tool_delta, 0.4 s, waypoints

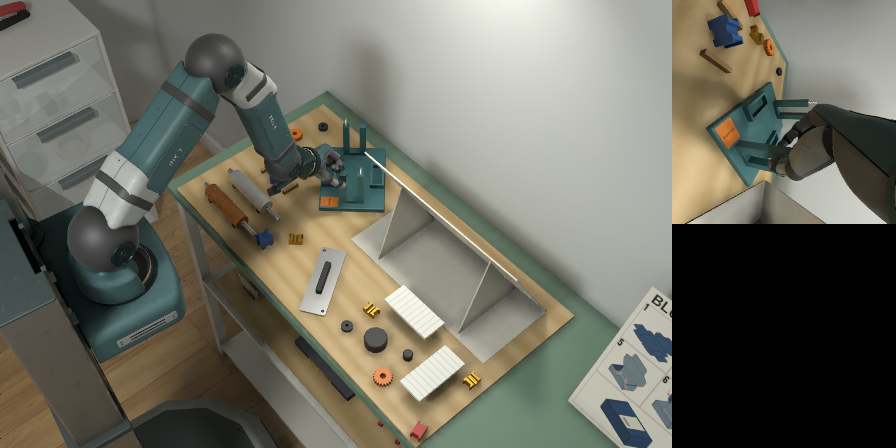R -17 1363 1211, 61 79 -4, 6 0 100, 7, tips 15 31 124, 16 64 125, 6 43 74. Base. Camera 1467, -2 78 62, 100 2 0

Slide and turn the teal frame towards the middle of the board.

R500500500500500500493t504533486i506467485m500500497 B500500500
